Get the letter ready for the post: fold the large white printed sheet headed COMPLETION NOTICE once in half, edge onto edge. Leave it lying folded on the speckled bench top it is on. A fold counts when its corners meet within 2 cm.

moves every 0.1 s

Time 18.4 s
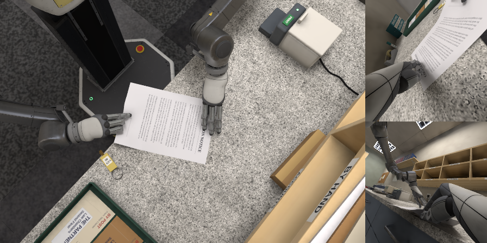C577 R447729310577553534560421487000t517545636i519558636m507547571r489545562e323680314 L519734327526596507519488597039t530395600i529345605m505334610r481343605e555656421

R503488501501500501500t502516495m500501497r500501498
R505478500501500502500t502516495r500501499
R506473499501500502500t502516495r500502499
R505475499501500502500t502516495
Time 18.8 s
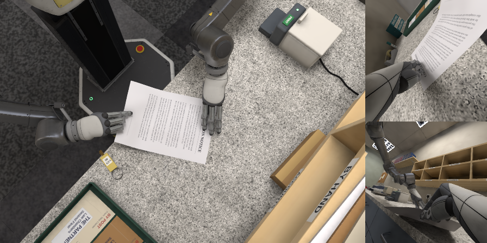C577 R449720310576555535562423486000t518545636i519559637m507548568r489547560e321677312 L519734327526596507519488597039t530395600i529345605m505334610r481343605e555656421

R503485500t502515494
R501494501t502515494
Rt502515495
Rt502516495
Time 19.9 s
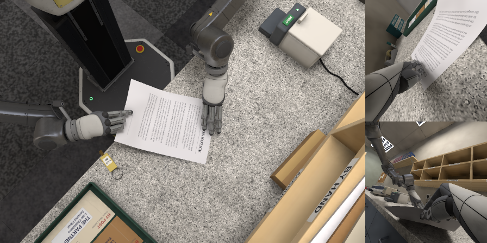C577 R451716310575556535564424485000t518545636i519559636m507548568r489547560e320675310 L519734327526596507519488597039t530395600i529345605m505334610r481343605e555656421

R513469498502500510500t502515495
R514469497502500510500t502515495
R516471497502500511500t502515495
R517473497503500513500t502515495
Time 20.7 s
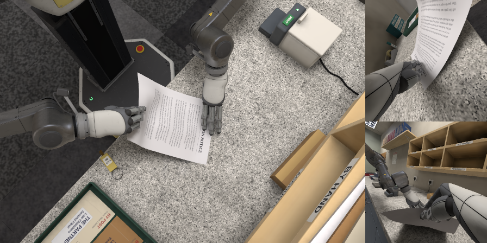C577 R464695307548578542588457480000t518546635i519559637m507548568r489547560e333657276 L519734327527596507519488597039t530395600i529345605m505334610r481343605e555656421

R521482496504500518500t502515495
R522484495504500519500t502515495
R522487495504500519500t502515495
R522489495504500519500t502515495
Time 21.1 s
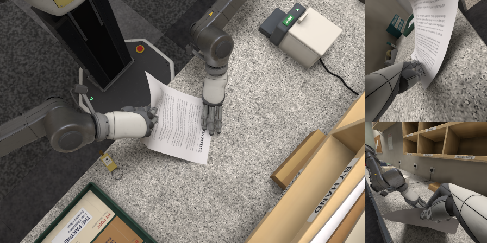C577 R472689305525585547596484478000t518546635i519559637m507548568r489547560e353642256 L519734327527596507519488597039t530395600i529345605m505334610r481343605e555656421

R522490496504500519500t502515495
R523490496504500518500t502515495
R523492495504500518500t502515495
R523494495504499519500t502515495e554474485
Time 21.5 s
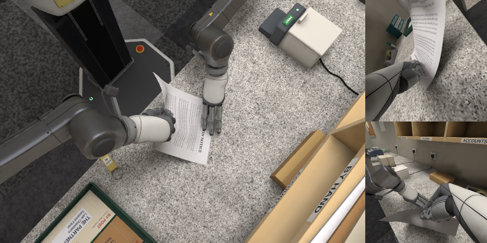C577 R481686303502585552597511477000t518546635i519559637m507548568r489547560e373631247 L519734327527596507519488597039t530395600i529345605m505334610r481343605e555656421

R523495496504499519500t502515495e554477489
R523497496503500519500t502515495e553481493
R522499496503500518500t502515495
R522501496504500518500t502515495 Lm501503503
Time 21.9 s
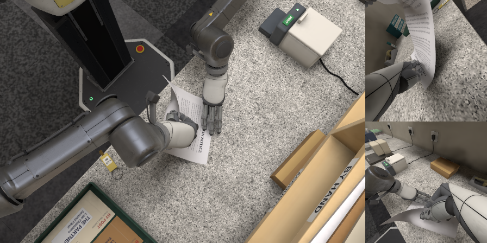C577 R489685301479579557590539479000t518546635i519559637m507548568r489547560e394623243 L519734327526596507519488597039t530395600i529345605m505334610r481343605e555656421

R522502496504500519500t502515495
R521503496504500519500t502515495
R519504497504500518500t502515495
R518505497504500518500t502515495
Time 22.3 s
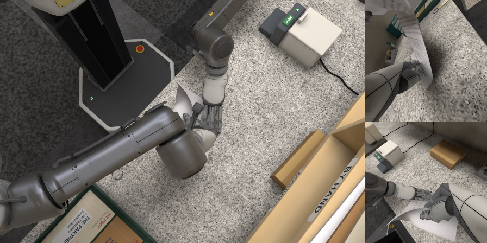C577 R498686299459567562576563483000t518546635i519559637m507548568r489547560e414621246 L519734327526596507519488597039t530395600i529345605m505334610r481343605e555656421

R516507497503500519500t502515495
R515509498503500519500t502515495
R514513498504500518500t502515495
R512516498504500518500t502515495 Li500499500
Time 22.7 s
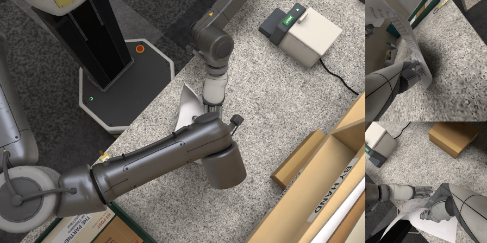C577 R504690298443549566556582488000t518546635i519559637m507548568r489547560e432624252 L519734327526596507519488597039t530395600i529345604m505334610r481343605e555656421

R511519498503499517500t502515495
R510521498503499516500t502515495
R509526499503500514500t502515495 Li500499499
R508532499502500512500t502515495
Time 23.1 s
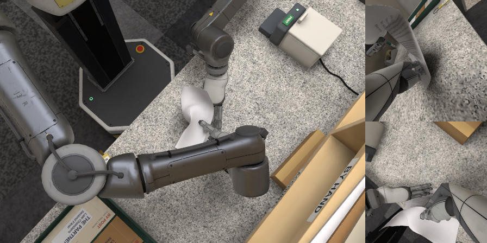C577 R508698297433530568534594493000t518546635i518559637m507548568r489547560e448631262 L520734327526596507519488597040t530395600i529344604m505334610r481343605e555656421

R506533499501500508500t502515495
R504531499t502515495 Lt500500501i500500499
R503527499499500499500t502515495 Lm501503504
R503524499498499497500t502514495
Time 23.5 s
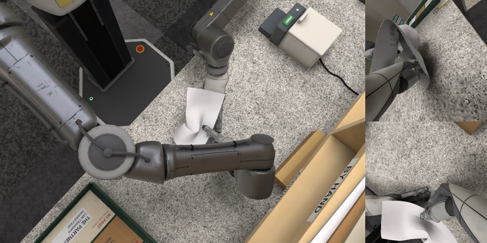C577 R511711296431524568527596494000t518546635i519559637m507548568r489547560e456640272 L520734327526596507520488597040t530396601i529345604m505334610r481343605e555656421

R501515500499500497500t502514495 L499494502
R500506501499500498500t502515495 L500486505
Rt502515495 L507484514i500499498m500501501e509482509
R498500501t502515495 L515488527501500500500m499498498
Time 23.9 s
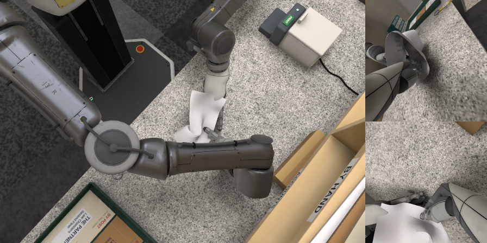C577 R512715296431526568530595493000t518546635i519559637m507548568r489547560e457642275 L521730330527596508519487597037t530395601i528346607m506337613r481343605e556652423

R498501501t502515495 L522493537m499498497
R499503501499500498500t502515495 L525496541
R499505501499500497500t502515495 L528498544m500499499
R499506500499500497500t502515495 L529499545m500499499e503475545
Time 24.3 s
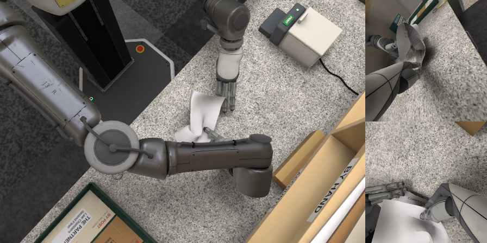C577 R512717296432528567532595493000t518546635i519559637m507548568r489547560e457643274 L531728347526596508519487597038t530395601i528347608m505335610r481343605e559644441

R498504499t502515495e502500501 L520499532e500480530
Rt502515495 L508499513i501497497
Rt502515495
R498500500500500499500t502515495 Li501497496
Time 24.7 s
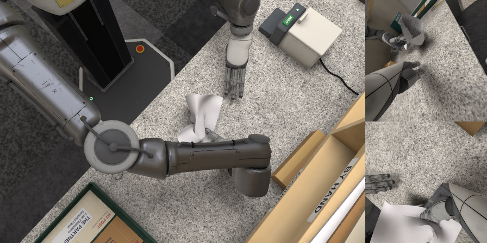C577 R512718296432529567533594492000t518546635i519559636m507548568r489547560e457643274 L537728355526596508519487597039t530395601i529346606m505334610r481343605e559640450

Rt502515495
R498499501t502515495 Li500500499
Rt502515495 Li500501501
Rt502515495
Rt502515495 L498499499
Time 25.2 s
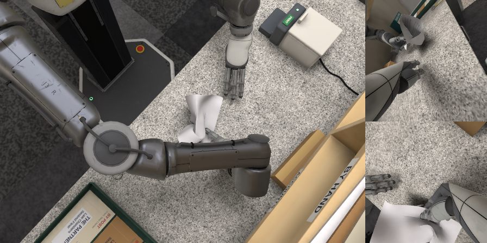C577 R512718296432530567533594492000t518546635i519559636m507548568r489547560e456643274 L537728355526596508519486597040t530395601i529345604m505334610r481343605e559640450

Rt502515495 L498500498
Rt502515495 L498500498
Rt502515495
Rt502515495
Rt502515495
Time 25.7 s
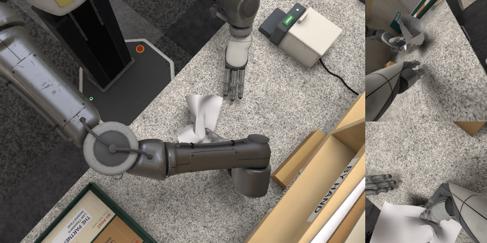C577 R512718296432530567533594492000t518546635i519559636m507548568r489547560e456643274 L536728355526596508519486597039t530395601i529345605m505334610r481343605e559640449

R498497501t502515495
R497489501t502515495
R495481501t502515495
R494477501t502515495
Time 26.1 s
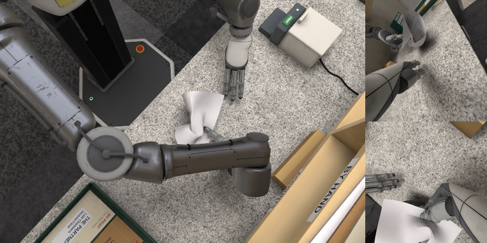C577 R511713296432530567533594492000t518546635i519559636m507548568r489547560e455640271 L536728355526596508519486597039t530395601i529345605m505334610r481343605e559640449

R494476501t502515495
R494474501500501498500t502515495
R493472501500500495500t502515495
R492471501499500493500t502515495e484481482
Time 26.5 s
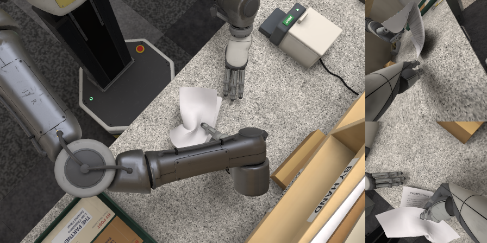C577 R509702297434534567538592491000t518546635i519559636m507548568r489547560e448634264 L536728355526596508519486597039t530395601i529345605m505334610r481343605e559640449

R491471502498500492500t502515495e482479482
R490473502498500490500t502515495e475480481
R489476502498500487500t502515495
R488479502497500485500t502515495
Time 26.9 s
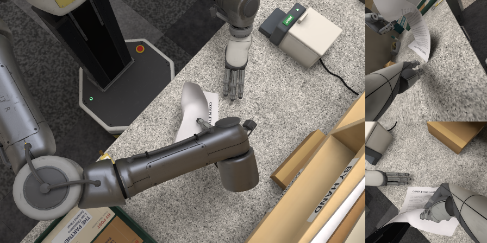C577 R506692297440547565553584488000t518545636i519558636m507548568r489547560e438625255 L536728355526596508519486597039t530395601i529345605m505334610r481343605e559640449

R485481503497501484500t502515495
R483484504497501484500t502515495
R483487504497500485500t502515495
R489492503498500491500t502515495
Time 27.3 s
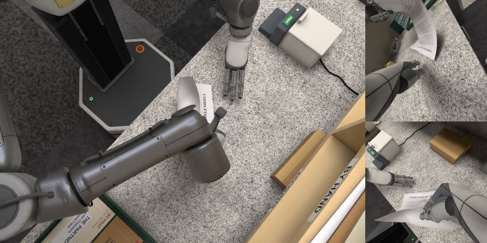C577 R500687298453562563570570484000t517545636i519558636m507548568r489547560e422621248 L536728355526596508519486597039t530395601i529345605m505334610r481343605e559640449

Rt502516495
Rt502516495
Rt502516495
Rt502516495
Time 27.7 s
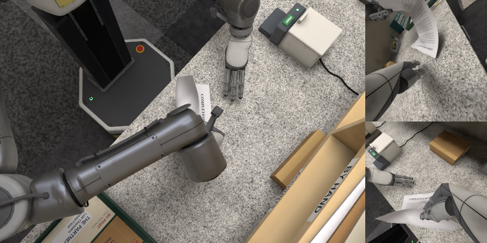C577 R500687299453562563570569484000t518545636i519558636m507548568r489547560e420621247 L537728354526596508519486597039t530395601i529345605m505334610r481343605e559640449

Rt502516495
R497498500t502515495
Rt502515494
R498498500t502515494
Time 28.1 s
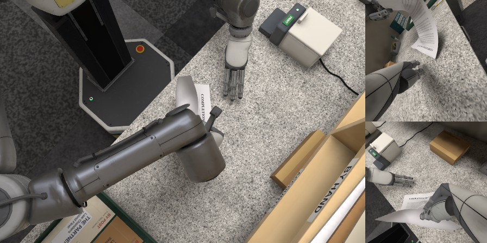C577 R500686298453562563570569484000t517545636i519557636m507548568r489547560e420620247 L536728355526596508519486597039t530395601i529345605m505334610r481343605e559640449

Rt502516495
Rt502516495
Rt502516495
Rt502516494
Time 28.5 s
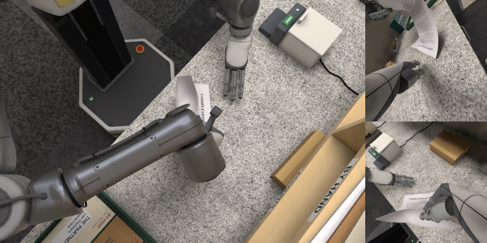C577 R500686298453562563570569484000t517545636i519557636m507548568r489547560e420620247 L536728355526596508519486597039t530395601i529345605m505334610r481343605e559640449

Rt502516494
Rt502516495
Rt502516495
R495498501499500496500t502516495
R487496503498500489500t502516494
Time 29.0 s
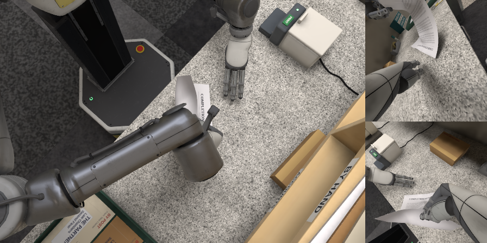C577 R499686299456565562573566483000t517545636i519557636m507548568r489547560e418620247 L537728355526596508519486597039t530395601i529345605m505334610r481343605e559640449

R481494504496500484500t502516494
R478494505496500482500t502516494
R478495505496500482500t502516494
R479497505497500482500t502517494
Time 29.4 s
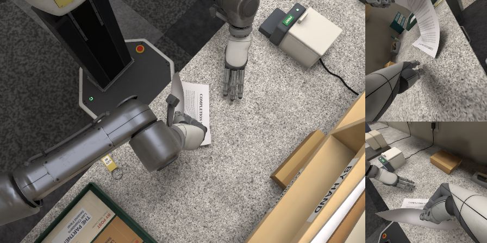C577 R492685300471576558586547480000t517544636i519556636m507548568r489547560e401620243 L536728355526596508519486597039t530395601i529345605m505334610r481343605e559640449

R479498506497500482500t502517494
R479499506496500482500t502517494
R478500506496500483500t502517494
R477502506497500483500t502517494
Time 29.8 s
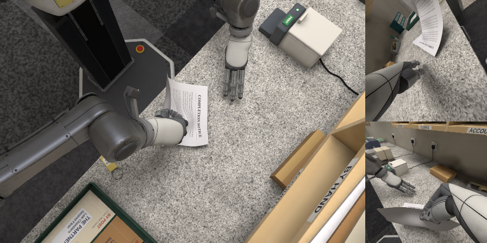C577 R484684302492584553595523478000t517544636i519556636m507548568r489547560e383624244 L536728354526596508519486597039t530395601i529345605m505334610r481343605e559640449

R477504506497500482500t502517494
R477505506496500482500t502517494
R477507506496500482500t502517494
R478509506497500482500t502517494
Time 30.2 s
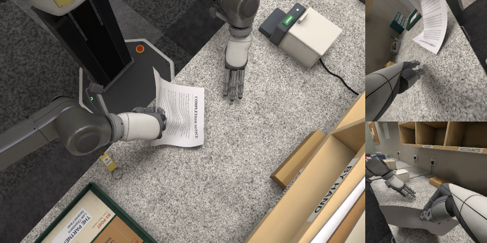C577 R475686304517586548597493478000t517543636i519556636m507548568r489547560e363633250 L536728354526596508519486597039t530395601i529345605m505334610r481343605e559640449

R478510506497500482500t502517494
R478511506496500482500t502517494
R479513506496500482500t502517494
R479516506496500482500t502517495
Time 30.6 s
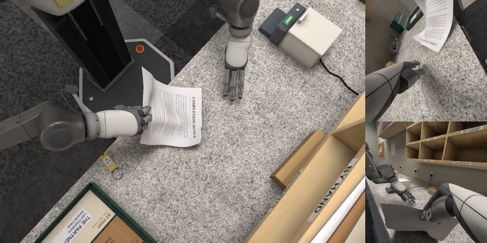C577 R467690306539581543592467480000t517543636i519555636m507548568r489547560e343646262 L536728354526596508519486597039t530395601i529345605m505334610r481343605e559640449

R479519505497501482500t502517495
R479522505496501482500t502518494
R479524504496501482500t502517494
R480526504496500482500t502517494
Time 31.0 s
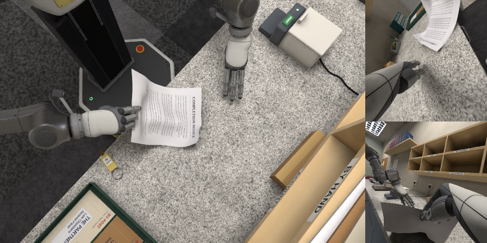C577 R459698308559571539580443482000t517543636i519555636m507548568r489547560e326662286 L536728354526596508519486597039t530395601i529345605m505334610r481343605e559640449

R484522503497501486500t502517494
R492513502t502518494
Rt502518494
Rt502518494
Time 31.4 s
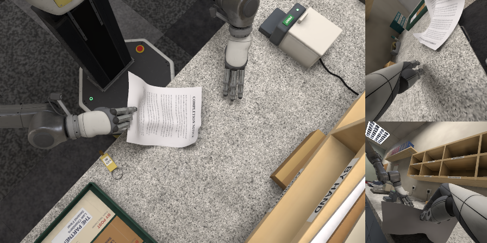C577 R456703308566566537574436483000t517543636i519555635m507548568r489547560e321669299 L536728354526596508519486597039t530395601i529345605m505334610r481343605e559640449

Rt502518494
Rt502518494
Rt502518494
R500499501t502518494
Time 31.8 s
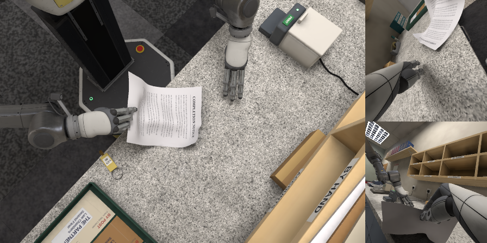C577 R456703308565566537575436483000t517543636i519555635m507548568r489547560e321669299 L536728354526596508519486597039t530395601i529345605m505334610r481343605e559640449

Rt502518494
Rt502518494
Rt502518494
Rt502518494
Rt502518494 L497497500500499500500
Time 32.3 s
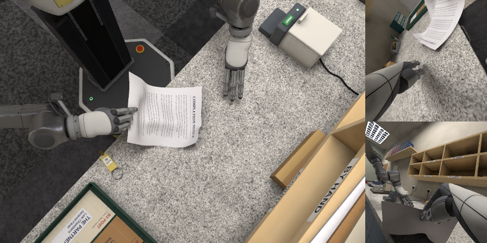C577 R457703308565566537575436483000t517543636i519555635m507548568r489547560e322669299 L536728354526596508519486597039t530395601i529345605m505334610r481343605e559640449

Rt502518494 L486486496500496500500
Rt502518494 L475474490500493500500
Rt502518494 L469470486500492500500
Rt502518494 L468474483500492500500
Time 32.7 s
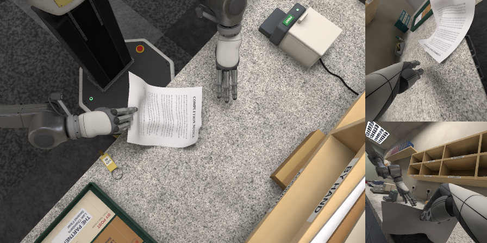C577 R457703308565566537575436483000t517543636i519555635m507548568r489547560e322669299 L526718350525596511509486599039t530395601i529345605m505334610r481343605e560641444

Rt502518494 L468483481500493500500
Rt502518494 L469491478500494500500e496517459
Rt502518494 L467497472e494518452
Rt502518494 L464499467e490520448
